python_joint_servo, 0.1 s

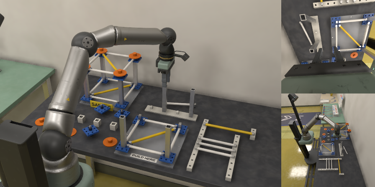R joints -6 42 -53 75 33 79 43, 578 -246 234, 0 0 -100, -100 -1 0, 38. Torso joints 531. Base. Camera -714 -633 1032, 78 31 -54, 36 -93 -2
arm.servo_j([-0.106, 0.739, -0.932, 1.308, 0.584, 1.376, 0.755])
arm.gripper.move(0.038)
torso.move(0.531)
base.move(0.000, 0.000, 0.000)

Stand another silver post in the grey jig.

arm.servo_j([-0.079, 0.846, -0.913, 1.119, 0.644, 1.447, 0.838])
